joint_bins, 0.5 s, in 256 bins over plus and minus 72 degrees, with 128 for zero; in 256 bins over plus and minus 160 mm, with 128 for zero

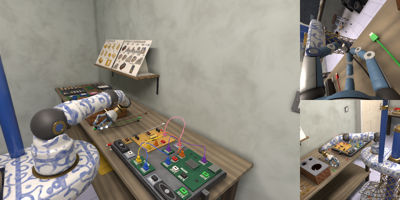R joints -26 86 32 40 3 108 40, 351 357 44, -87 -6 -49, 49 4 -87, 20, tips 0 -39 146, 7 4 147, -6 3 146. Torso joints 564. Base. Camera 17 -637 588, 57 75 -33, 80 -60 2

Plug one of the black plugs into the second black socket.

128 128 128 128 128 128 128 26 128 133 130 128 128 128 128 128 128 128 128 128 128
